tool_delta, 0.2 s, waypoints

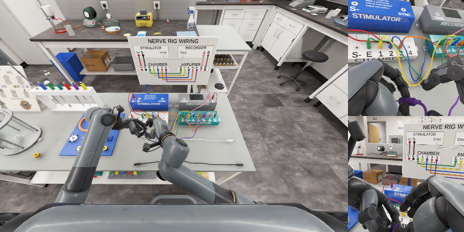R -119 483 297, -62 75 25, 5 -28 96, 27, tips 17 25 124, 25 69 124, 6 69 124, -13 40 67. L -147 530 301, 69 60 -41, -3 -54 -84, 0, tips 15 -36 107, 25 -56 109, 6 -45 64, -14 -43 57. Base. Head 0 52. Camera 662, 0 79 62, 100 0 0

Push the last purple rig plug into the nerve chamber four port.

R500500500500500500502t501499501i500500500m500500500r500500500 L500500500500500500500t505492497i499508495m500500500r500500500 B500500500
